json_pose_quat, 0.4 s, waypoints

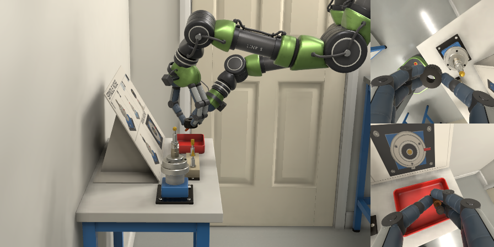R 527 -323 88, 52 -37 -77, -37 -91 19, 0, tips 0 -7 145, 12 7 146, -12 10 147. L 595 107 226, -12 12 -98, 68 -72 -17, 24, tips 0 21 144, 12 -20 146, -12 -21 146. Base. Camera 789 1486 626, -13 -95 -28, -99 13 0
{"right": {"position": [0.527, -0.323, 0.088], "rotation": [0.150, 0.929, -0.149, 0.305], "gripper": 0.000, "thumb": [0.000, -0.007, 0.145], "index": [0.012, 0.007, 0.146], "middle": [-0.012, 0.010, 0.147]}, "left": {"position": [0.595, 0.107, 0.226], "rotation": [0.080, -0.926, -0.368, 0.033], "gripper": 0.024, "thumb": [0.000, 0.021, 0.144], "index": [0.012, -0.020, 0.146], "middle": [-0.012, -0.021, 0.146]}, "base": [0.000, 0.000, 0.000]}

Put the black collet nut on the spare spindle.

{"right": {"thumb": [0.000, -0.003, 0.143], "index": [0.012, 0.005, 0.146], "middle": [-0.012, 0.004, 0.145]}, "left": {"position": [0.633, 0.068, 0.224], "rotation": [0.077, -0.858, -0.507, 0.045], "gripper": 0.010, "thumb": [0.000, 0.005, 0.139], "index": [0.012, -0.007, 0.142], "middle": [-0.012, -0.007, 0.141]}}
